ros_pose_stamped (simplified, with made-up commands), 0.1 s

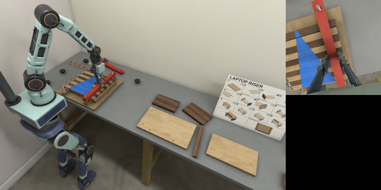R 392 -135 94, 0 0 -100, 0 -100 0, 31. Base. Camera -403 -927 991, 64 34 -68, 48 -87 2
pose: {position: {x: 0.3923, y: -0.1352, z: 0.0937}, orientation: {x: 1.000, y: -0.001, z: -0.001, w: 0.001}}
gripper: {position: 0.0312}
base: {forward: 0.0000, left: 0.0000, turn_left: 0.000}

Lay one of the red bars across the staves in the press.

gripper: {position: 0.0424}
base: {forward: 0.0000, left: -0.0001, turn_left: 0.000}
